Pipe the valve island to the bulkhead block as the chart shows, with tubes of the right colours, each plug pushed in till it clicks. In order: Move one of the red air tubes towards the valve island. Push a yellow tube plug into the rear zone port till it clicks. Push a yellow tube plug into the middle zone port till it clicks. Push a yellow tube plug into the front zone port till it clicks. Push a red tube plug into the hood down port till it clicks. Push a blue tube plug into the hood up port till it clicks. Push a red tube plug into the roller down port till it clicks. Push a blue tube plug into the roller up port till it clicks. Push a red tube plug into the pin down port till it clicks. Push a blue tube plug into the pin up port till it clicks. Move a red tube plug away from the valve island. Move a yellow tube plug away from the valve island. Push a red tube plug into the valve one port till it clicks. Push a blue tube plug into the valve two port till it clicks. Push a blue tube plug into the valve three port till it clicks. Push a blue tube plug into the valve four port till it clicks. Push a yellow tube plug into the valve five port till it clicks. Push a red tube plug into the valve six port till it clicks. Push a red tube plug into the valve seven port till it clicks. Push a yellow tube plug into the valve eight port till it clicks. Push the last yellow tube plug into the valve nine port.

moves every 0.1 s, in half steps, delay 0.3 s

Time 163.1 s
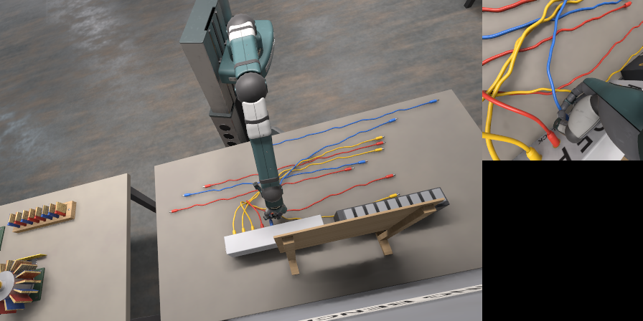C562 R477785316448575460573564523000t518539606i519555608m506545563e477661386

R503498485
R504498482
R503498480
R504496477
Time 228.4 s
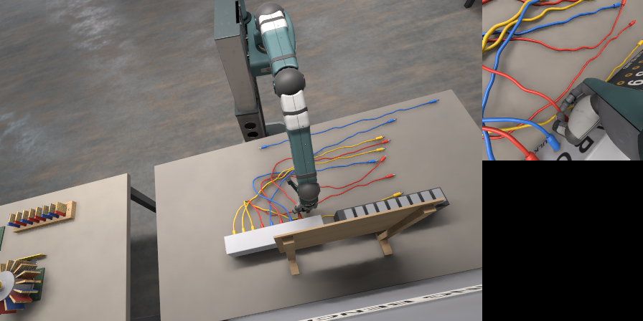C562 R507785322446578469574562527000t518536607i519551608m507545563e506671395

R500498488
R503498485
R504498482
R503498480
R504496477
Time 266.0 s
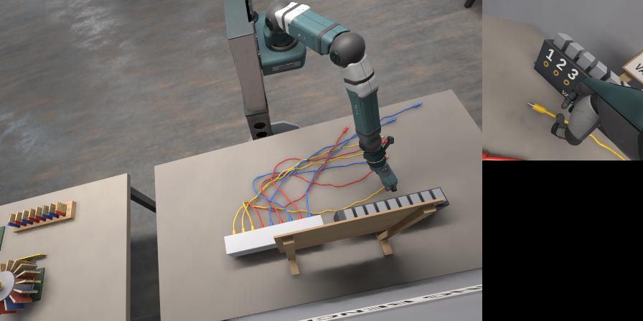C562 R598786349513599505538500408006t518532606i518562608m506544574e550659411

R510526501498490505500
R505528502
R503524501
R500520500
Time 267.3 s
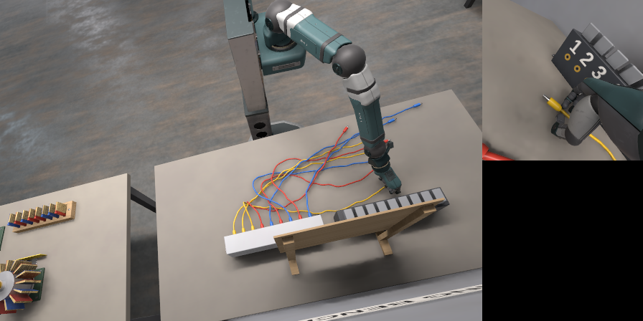C562 R602797349504600503551501414005t518532606i518561607m506544574e553671411

hold
Rt500501500i500496500
Rt500502500i500495500
Rt500503500
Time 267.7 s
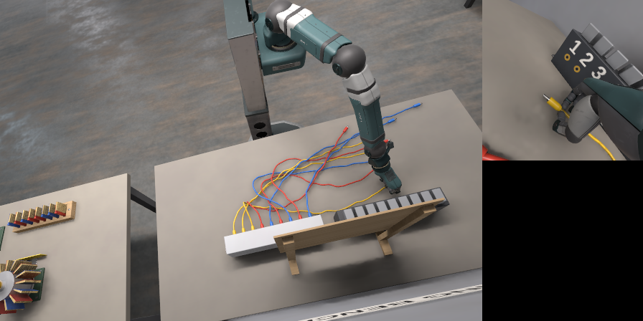C562 R602797349505600503551500414000t518537606i519557607m506544574e553671411

Rt500504500i501495500
Rt500500499i500499499
Rt500504498i501496498m500500499
Rt500507496i501492496m500500497
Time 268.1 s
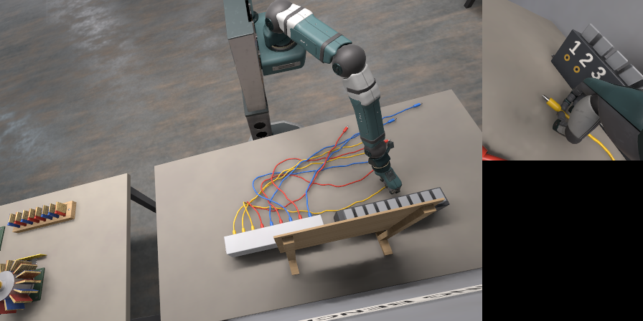C562 R602796349505600503551500414000t518537607i519555608m506544574e553671411

Rt501510495i502490495
Rm500500497
Rm500500497
Rm500500497
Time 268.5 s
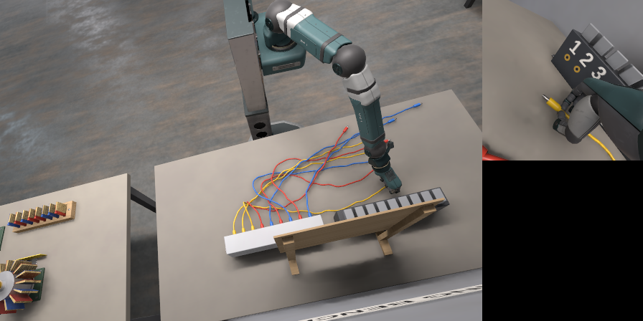C562 R602797349505600503551500414000t518538606i519554608m507544573e553671411

Rm500500497
Rt500510495i500490495m500500497
Rt501514492i502487492m500500497
R499504503i500487492m500500497
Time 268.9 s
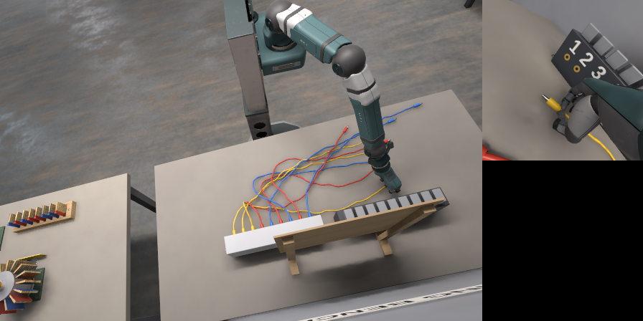C562 R602797349505600503551500414000t519538606i520554608m507544569e553671411

R499500503m500500497
R496492502i502487492
R494480506t501513493i502488493m500501498
R491472512t501509495i502492495
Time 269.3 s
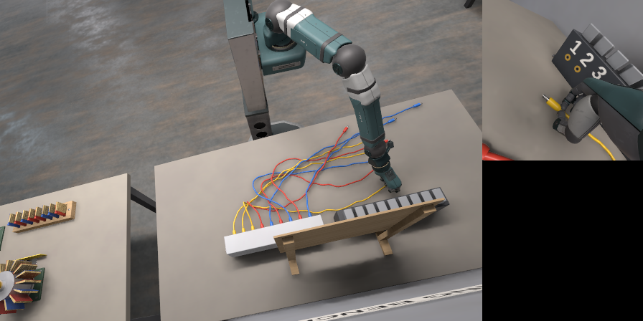C562 R602797350504600503551501414000t518538606i519553607m507544565e553671411

R482464526t500506497i501494497
R472462540500500500500
R458462557t500507496i500493496
R448466572500502500500t501509495i501491495
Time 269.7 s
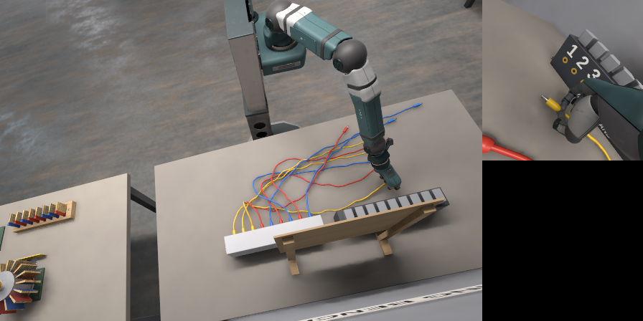C562 R600792352504600503551501414000t519538606i521554608m507545563e553667411

R445476578502502499500t501511494i501490494
R441484580t500512493i500489493
R439490581502502499500t500513492i500488492
R439492579502502499500t501515491i502486491
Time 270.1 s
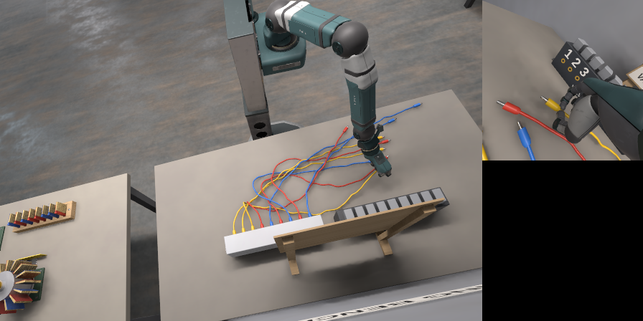C562 R591785364505600503551500414000t519538607i522554608m507545563e551653413

R439496579503502501500
R439500579503504501500
R439502579502504499500
R439504579
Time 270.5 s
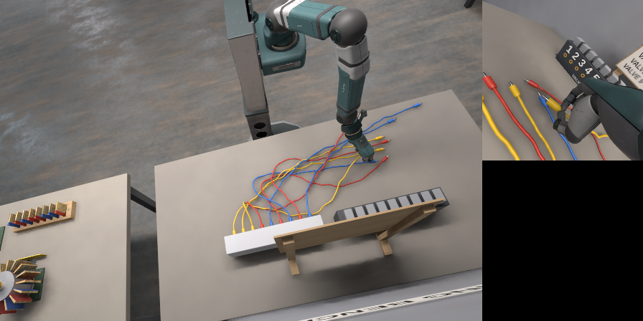C562 R578782382506600503549500413000t518538606i519554608m507545563e549644415

R439506581500502500500
R439510581502502499500
R447518582
R453528581
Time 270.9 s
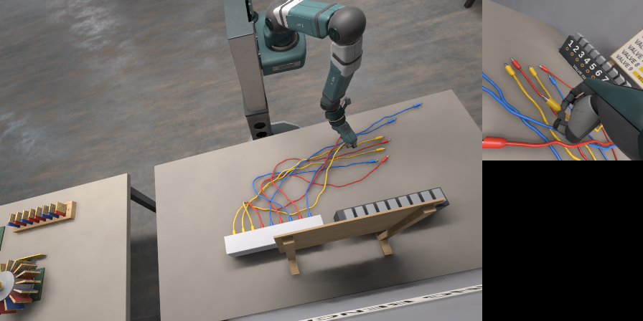C562 R565782399506600503547500412000t518538606i520554608m507545563e548642416

R466536567t501513492i502487492
R480540550500498500500t500509495i501491495
R489538534500496500500t500507496i501493496
R495532521
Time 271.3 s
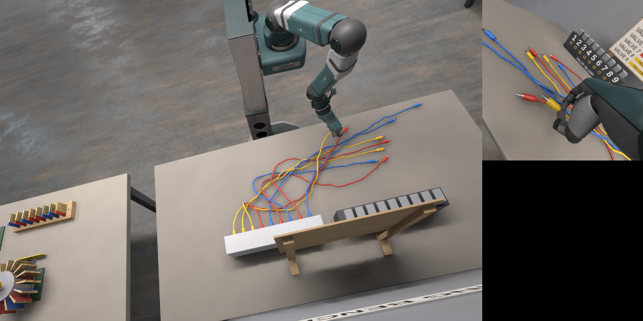C562 R554787416507600504547500412000t518538606i520554608m507545563e550650413

R499526510
R497518504i501493496
R498510501
hold
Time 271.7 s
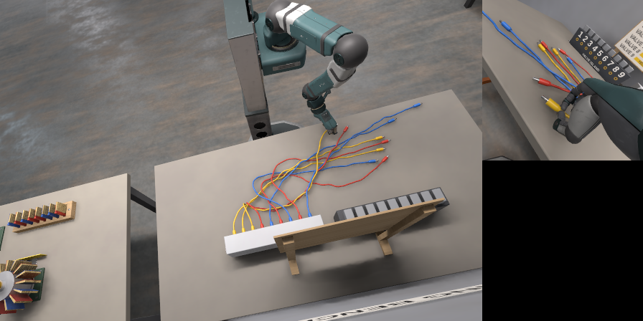C562 R552795423507600504549500413000t518538607i519554608m507545563e553662412

hold
hold
Rt500506497i501494497
Rt500502498i500499498m500499504
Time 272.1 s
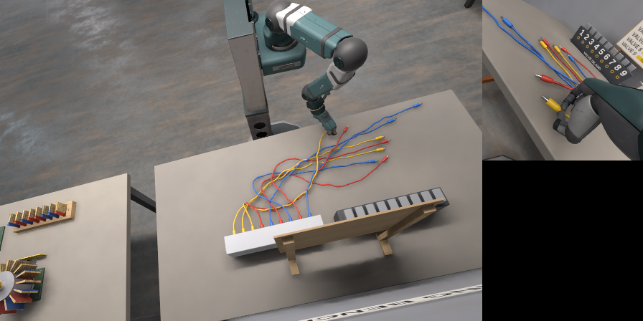C562 R551796423507600504549500413000t518538607i519554608m507545563e553665412

Rt500497499i500505499m500499506
Rt500495501i499508500m500499507
Rt500494501i499507500
Rt500496500i499505500m500500506
Rt500499499i500501500m500499504
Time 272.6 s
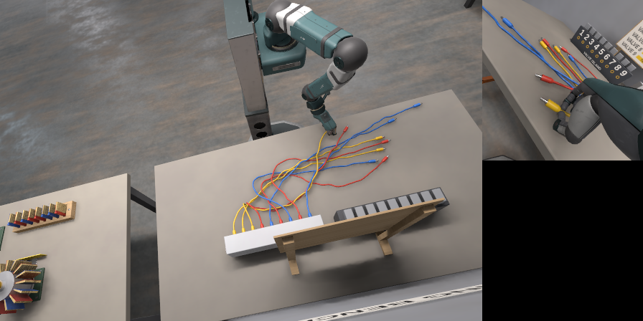C562 R551796423507600504549500413000t518537606i519556608m507544566e553665412

Rm500500502
R500494500m500500501
R499480498
R499464494500502500500
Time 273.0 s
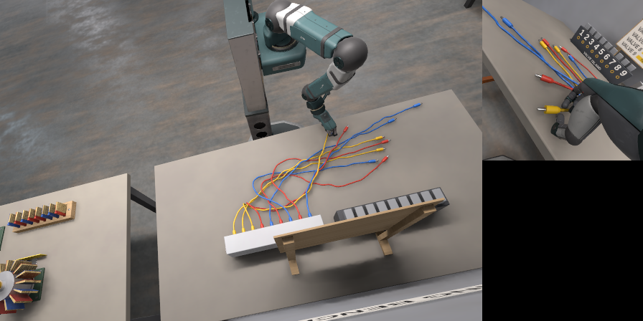C562 R551796423507600504548500413006t518532606i518563608m507543573e553665412

R499448485500504500500
R499434469500506500500
R502426449500510500500
R499434428500516500500
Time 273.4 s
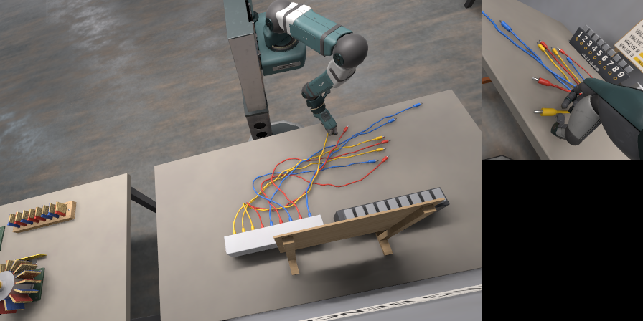C562 R551792422507600504548500412006t518532606i518562608m507543574e552661412

R487460409500520500500
R477486399500522500500
R467506395500524500500
R466518405500522500500
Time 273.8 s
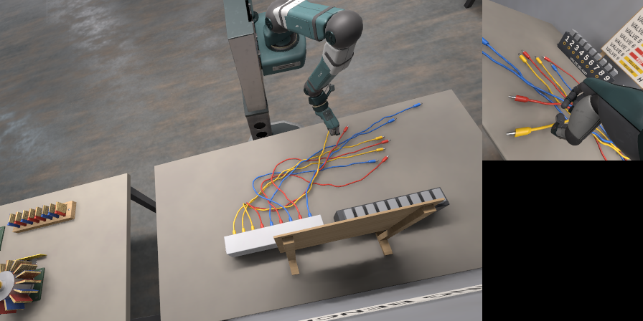C562 R551778412508600504541500409006t518532606i518562608m507543574e544641414

R469522423500516500500
R475518443500512500500
R481512460500508500500
R487508475498504501500
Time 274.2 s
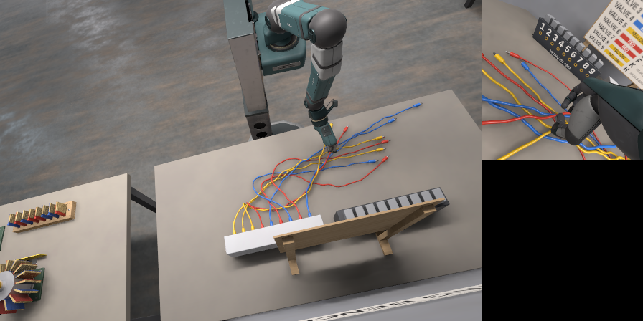C562 R546778391509600503525501403006t518532606i518562608m507543574e533638410

hold
hold
hold
B503500501
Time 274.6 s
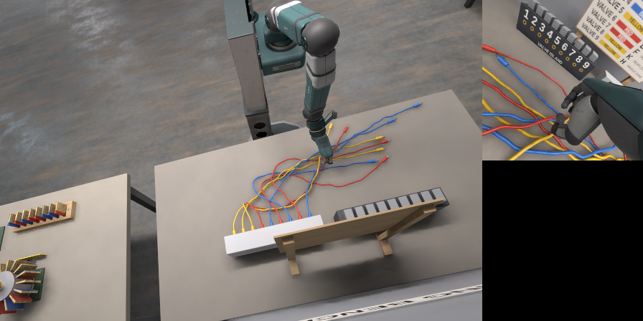C562 R542781382509600502519501402006t518532606i518562608m507543574e528641407

B512500502
B525500505
B539500507
B550500509
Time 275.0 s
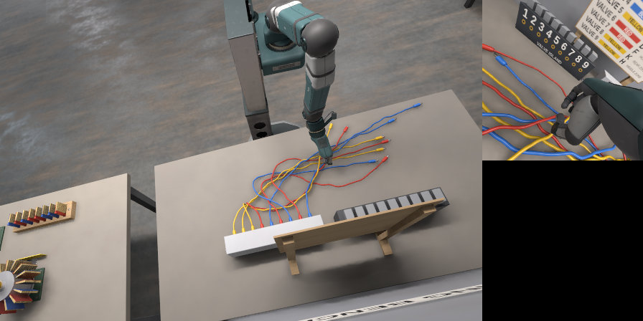C562 R542781381509600502519500402006t518532606i518562608m507543574e529641407

B557501510
B561501511
B562501510
B559500509
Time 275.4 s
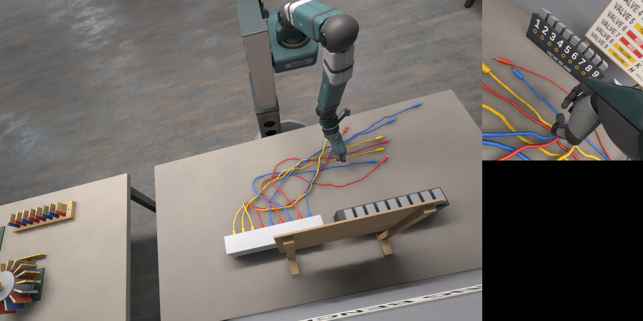C562 R559781384509600502521500402006t518532606i518562608m507543574e545641409

B552500508
B542500508
B529500507
B515500503
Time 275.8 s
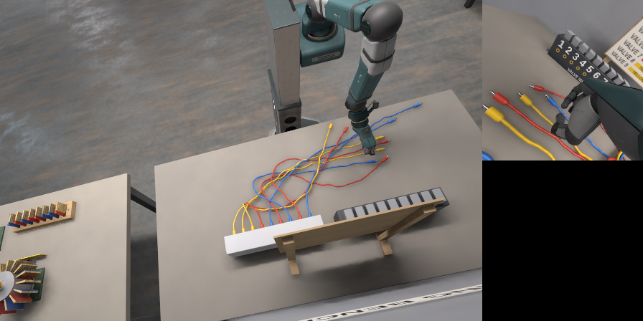C562 R588781389508600502524500403006t518532606i518562608m507543574e573641414

hold
hold
hold
hold
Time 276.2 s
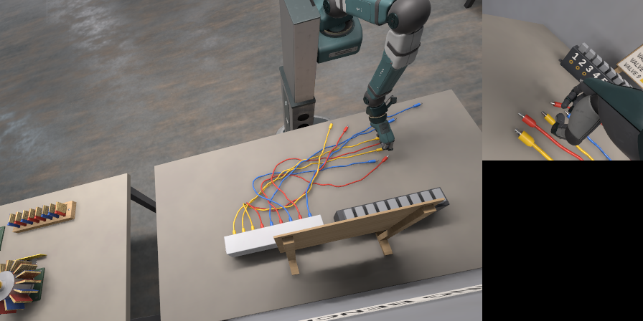C562 R603781392508600502526500403006t518532606i518562608m507543574e587641417

hold
hold
R498502501
R495516512
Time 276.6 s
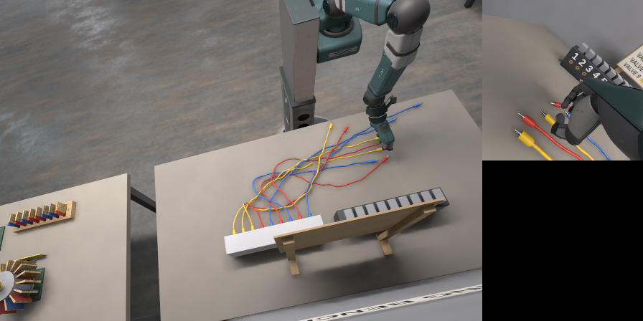C562 R602781392509600503526500403006t518532606i518562608m507543574e587641417

R490530524
R488540527
R488544525
R493540515
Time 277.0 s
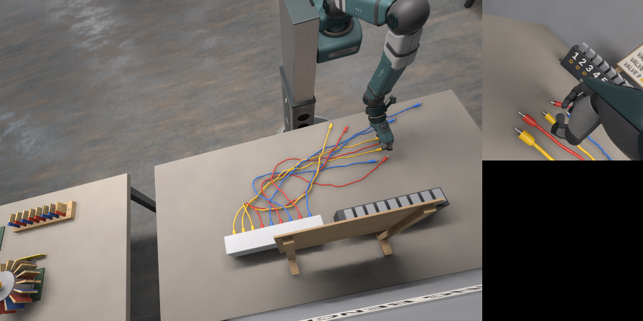C562 R602783393509600503526500403006t518532606i518562608m507543574e587642416

R497534506
R499526503
R500520500
R499516503
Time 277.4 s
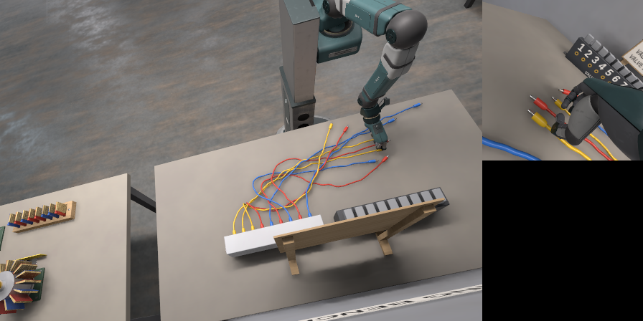C562 R600791398508600503526500403006t518532606i518562608m507543574e588652413

R502518504
R509518504504500500500i499501502
R518518508505500497500i499501503
R524518510505500497500
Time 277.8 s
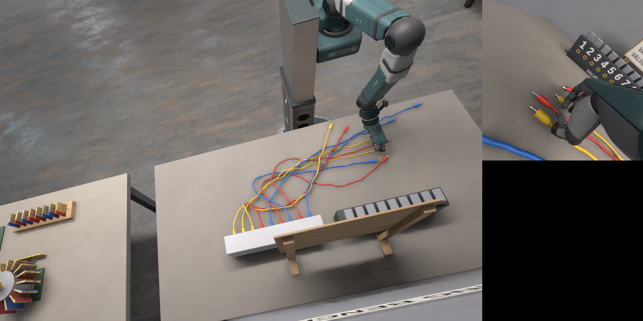C562 R600794398509600501526499403005t518532606i518561606m507543574e589655412

R525518512506500499500i499502504
R518516508
R511514508t500502500i500499502
R507514505505498502500i500499500
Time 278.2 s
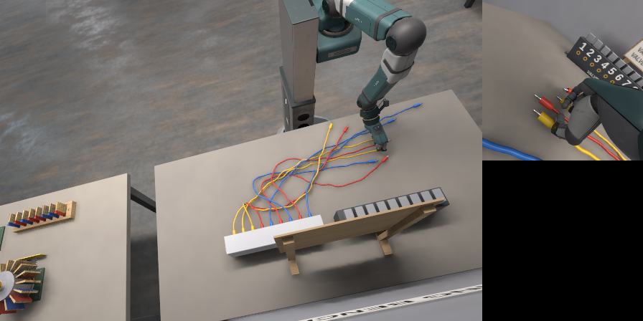C562 R602794398512599500525497403005t518532606i518561606m507543574e591656412

Rt501505498i501496498m500500497
Rt501507497i501493497
Rt501507497m500500497
Rm500500497
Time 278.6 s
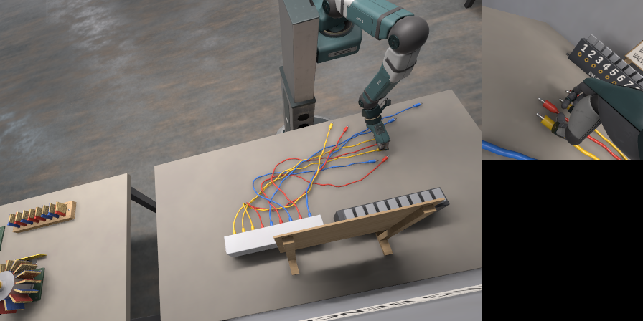C562 R604794399513599501525498403004t517534606i518561607m507543574e592656413

Rt500503499i500498501m500500497
Rt499494503i498506505m500500502
R502514504i498507506m499501504
R504516503i498509506
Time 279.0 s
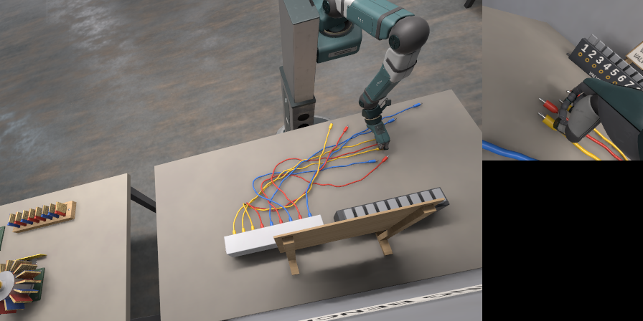C562 R604795399513599501525498403000t518541603i520554603m507543570e592656413

R504520503i498508506m500500502
R503522501t500498501i498508506m500500502
Rt500504501i499501504
Ri500498502
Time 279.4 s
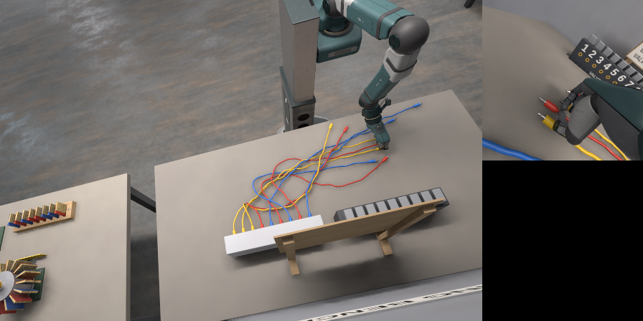C562 R604794399513599501525498403000t517536605i519556605m506544572e592656413

Ri500497501
R503524505t500503500i500497501
Rt500503500
Rt500503500i500498502
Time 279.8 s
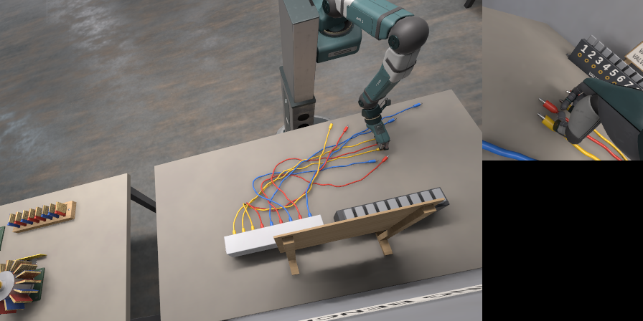C562 R604794399513599500525497403000t517538606i519557607m506544574e592657413

Rt500503500i500498502
Rt500504500
Ri500499502
Rt500505499i500498502
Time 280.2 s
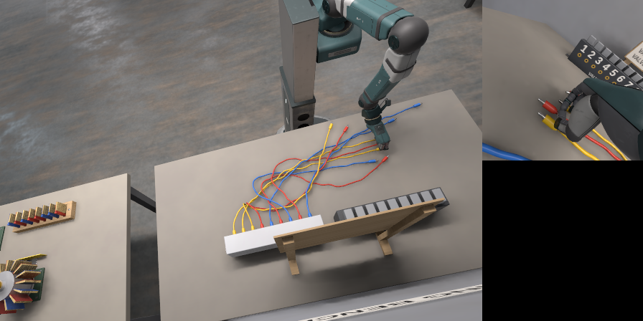C562 R604794398513599500525497403000t517541607i519553605m506544574e592657413

Rt500506499
hold
Ri500498501
Rt501503498i500502501
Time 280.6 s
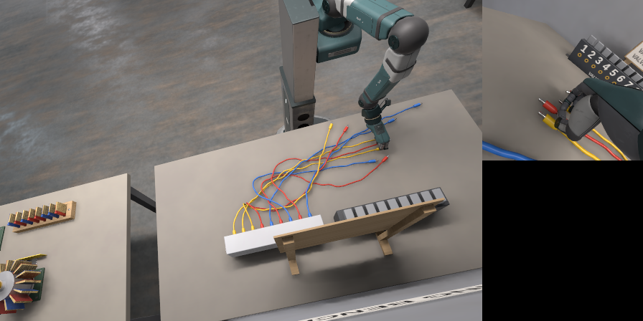C562 R604794399513599500525497403000t517542608i519552606m506544574e592657413

Rt501505496i500499499m500500499
Rt502509494i501496498m500500497
Rt502512493i501494497
Rm500500497
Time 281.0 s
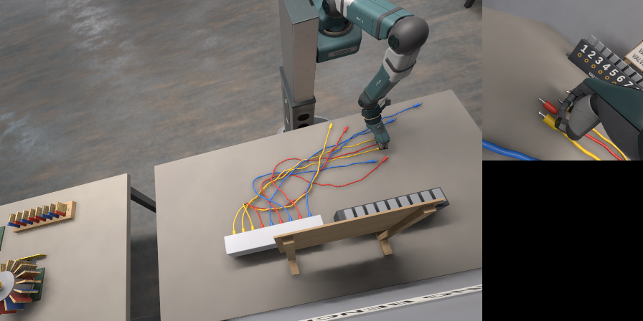C562 R604794399513599500525497403000t517542609i519552607m506544574e592657413

Rm500500497
R504520503t502511494
R501506502t501505496i500498499m500499500
R497494499506500503500t500496498i499505501m500500502
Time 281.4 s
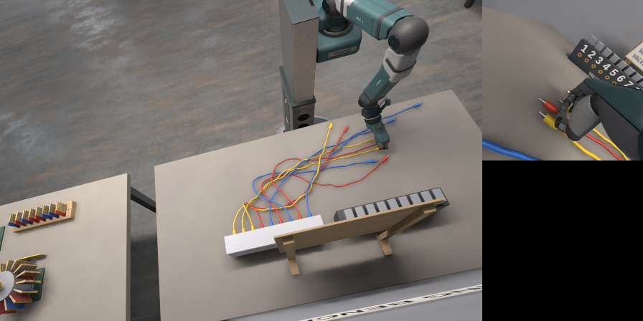C562 R604794399513599500525497403000t517542607i519552606m506544571e592657413

R491494496505500504500t500490501i499508501m500501503
R483496498503500505500t500490502i499508502m500500502
R475498496501500506500t500493501i499505501m500500502
R471502493499500507500m500500502
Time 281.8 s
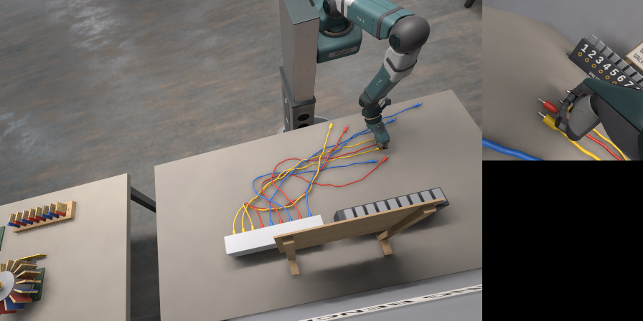C562 R604794399512599502525499403000t517542606i519554606m506543570e592655413

R474506494498500505500m500500502
R479510495
R489514497499500503500
R496516497
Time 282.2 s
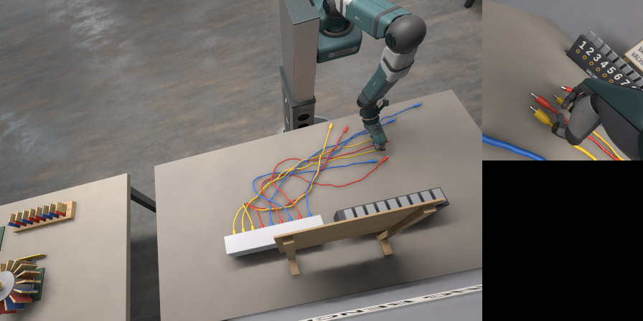C562 R599793398508600502525500403005t517533607i518561608m506544573e588654412

R499514498
R500516500t500505499i500497501
Rt500505500
Ri500496501
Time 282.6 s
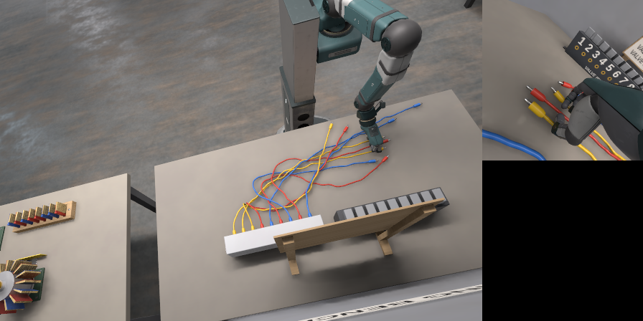C562 R596795397507600501525500403005t517532607i518561607m506544574e586656411

Rt500503500i500496501
Ri500496501
Ri500501500
Rt500502500i500501500
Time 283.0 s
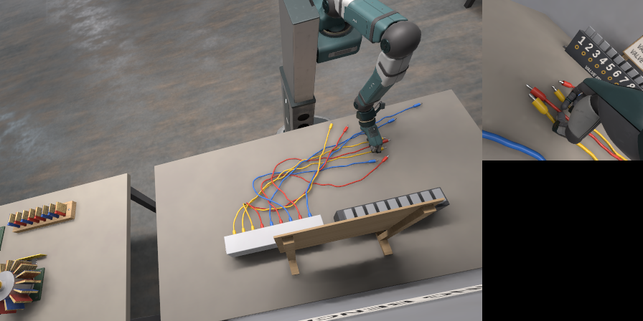C562 R596796397507600501525499403000t517536607i518559608m506544574e586657410

Rt500502500
Rt500504500
hold
Rt500504500
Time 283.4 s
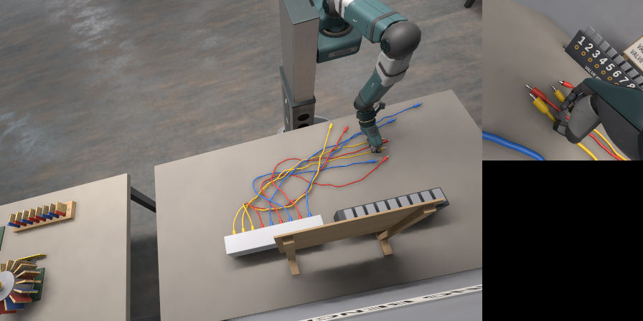C562 R596796397507600501525499403000t517538607i518559608m506544574e586657410

Rt500504500
Rt500504500
Rt500504499
Rt500505499
